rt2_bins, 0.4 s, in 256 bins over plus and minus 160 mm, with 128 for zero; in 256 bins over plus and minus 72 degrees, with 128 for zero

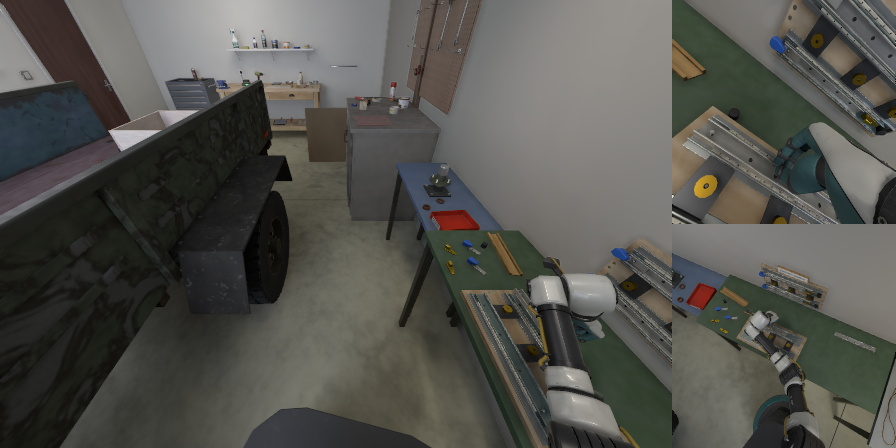R 487 -517 70, -1 18 -98, 21 -96 -18, 0, tips 14 42 123, 23 54 125, 6 53 125, -10 43 56, -22 42 51. Base. Camera 76 11 698, 75 16 -64, 20 -98 0

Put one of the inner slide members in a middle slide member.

0 129 126 116 129 128 128 255 128 128 128 128 128 128 128 128 128 128 128 128 128 128 128 128 128 128
